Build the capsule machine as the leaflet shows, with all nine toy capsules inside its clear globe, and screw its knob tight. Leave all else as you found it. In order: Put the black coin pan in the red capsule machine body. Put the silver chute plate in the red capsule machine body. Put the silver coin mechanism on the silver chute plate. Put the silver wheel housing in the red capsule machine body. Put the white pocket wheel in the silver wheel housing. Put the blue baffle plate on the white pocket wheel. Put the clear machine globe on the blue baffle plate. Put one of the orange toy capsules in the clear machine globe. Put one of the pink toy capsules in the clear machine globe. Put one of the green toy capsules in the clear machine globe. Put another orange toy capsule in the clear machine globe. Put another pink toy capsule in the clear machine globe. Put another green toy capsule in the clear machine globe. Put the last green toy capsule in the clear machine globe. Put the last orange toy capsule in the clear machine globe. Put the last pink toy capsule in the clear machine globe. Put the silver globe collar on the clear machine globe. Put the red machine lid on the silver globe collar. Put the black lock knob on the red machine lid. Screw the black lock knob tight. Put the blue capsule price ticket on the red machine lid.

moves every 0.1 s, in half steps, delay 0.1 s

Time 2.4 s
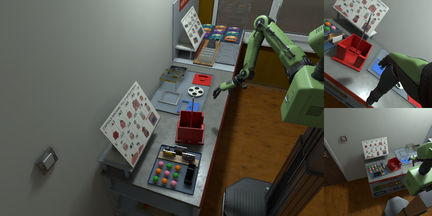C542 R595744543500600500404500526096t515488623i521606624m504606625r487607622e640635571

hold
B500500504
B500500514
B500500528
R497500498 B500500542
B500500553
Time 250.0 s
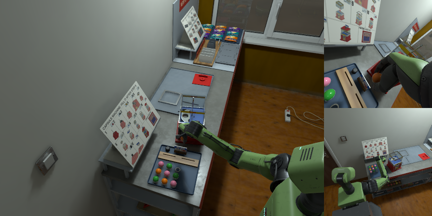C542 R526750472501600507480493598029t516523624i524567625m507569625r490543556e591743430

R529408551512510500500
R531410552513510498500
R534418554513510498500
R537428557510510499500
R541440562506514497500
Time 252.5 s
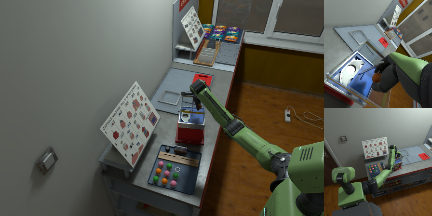C542 R549736515514598485515513598029t516523624i524567625m507569625r490543556e585713447

R500510504t500503500i500499500m500498500
R500504500500500500500t500499500i500501500m500501500
Rt500498500i500502500m501502500
Rt500497500i500504500m500503500
Rt500496500i500505500m500504500
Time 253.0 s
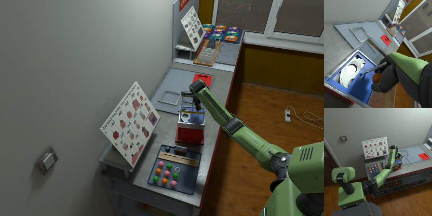C542 R549739516513598482515515598034t515521625i524568625m507571625r490543556e584713446

Rt500495500i500508500m500506500r500499504
Rr500499505
Rt500498500r500499505
Rr500499505
Rr500499505
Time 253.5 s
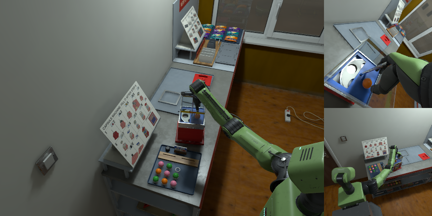C542 R549739516513598483515515598046t515516625i524577625m507577625r490541562e584713446

hold
hold
hold
hold
R491482500501496503500
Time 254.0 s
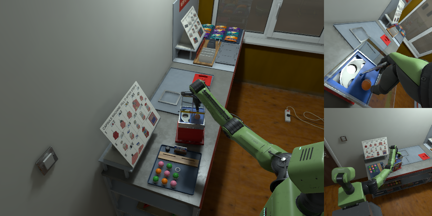C542 R549739516513598483515515598046t515516625i524577625m507577625r490540566e584713447

R481462501503492506500
R469440503509486509500
R457430503511482513500
R439436494511478513500
R427452480509478512500
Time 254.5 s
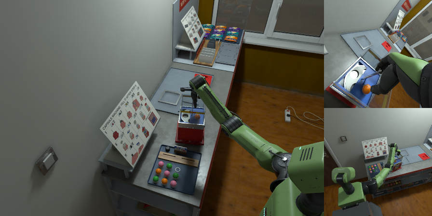C542 R542726516507599489504510599046t515516625i524577625m507577625r490540566e580708446

R415472464508478511500
R413486451506480510500
R418506442503482506500
R428522441502484505500
R437544440499486502500
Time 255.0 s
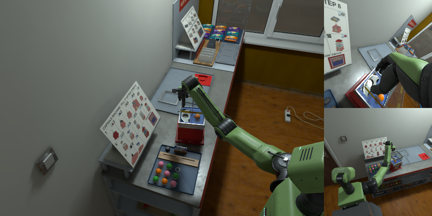C542 R521722505501600496485504599046t515516625i524577625m507577625r490540566e571712440

R445560439498488499500
R452572439497490498500
R456576439496490500500
R459578438496490500500
R462580437496488500500
